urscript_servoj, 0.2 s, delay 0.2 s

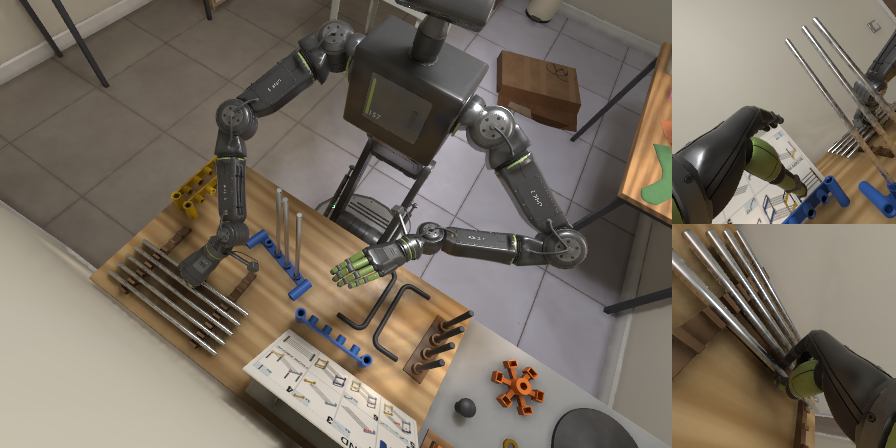R joints 68 24 -101 58 25 -54 63, 655 -252 26, 9 -42 -90, 99 0 10, 0, tips 15 35 124, 16 57 126, 7 44 68, -9 40 60, -21 40 54. L joints 50 65 -86 130 -45 -39 107, 459 121 233, 66 -39 -64, -56 32 -76, 96, tips 15 12 123, 21 -106 124, 4 -106 125, -13 -107 122, -28 -104 102. Torso joints 453. Base. Camera 758 176 1037, -43 -17 -89, -55 83 11
servoj([1.1841, 0.4156, -1.7632, 1.0189, 0.4306, -0.9466, 1.1031]) # right
rq_move(254) # right
set_thumb([0.015, 0.035, 0.124]) # right
set_index([0.016, 0.057, 0.126]) # right
set_middle([0.007, 0.044, 0.068]) # right
set_ring([-0.009, 0.040, 0.060]) # right
set_little([-0.021, 0.040, 0.054]) # right
servoj([0.8791, 1.1378, -1.4963, 2.2764, -0.7829, -0.6854, 1.8655]) # left
rq_move(0) # left
set_thumb([0.015, 0.012, 0.123]) # left
set_index([0.021, -0.106, 0.124]) # left
set_middle([0.004, -0.106, 0.125]) # left
set_ring([-0.013, -0.107, 0.122]) # left
set_little([-0.028, -0.104, 0.102]) # left
set_torso([0.453])
set_base([0.000, 0.000, 0.0000])

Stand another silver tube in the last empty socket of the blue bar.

servoj([1.2317, 0.4583, -1.7340, 1.1003, 0.4894, -0.9916, 1.0481]) # right
rq_move(255) # right
set_thumb([0.016, 0.050, 0.119]) # right
set_index([0.018, 0.043, 0.120]) # right
set_middle([0.007, 0.044, 0.064]) # right
set_ring([-0.009, 0.041, 0.057]) # right
set_little([-0.021, 0.041, 0.051]) # right
set_base([0.000, 0.000, -0.0001])
